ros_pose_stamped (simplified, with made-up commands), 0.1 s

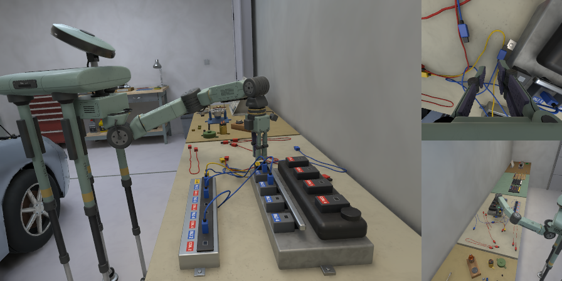R 845 -52 94, 0 0 -100, 66 -76 0, 25. Base. Camera 977 -1020 447, -29 91 -29, 96 28 -8
pose: {position: {x: 0.8447, y: -0.0520, z: 0.0939}, orientation: {x: -0.937, y: -0.350, z: -0.002, w: 0.001}}
gripper: {position: 0.0250}
base: {forward: 0.0000, left: 0.0000, turn_left: 0.000}

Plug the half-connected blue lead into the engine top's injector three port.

pose: {position: {x: 0.8449, y: -0.0520, z: 0.0936}, orientation: {x: -0.995, y: -0.104, z: -0.002, w: 0.001}}
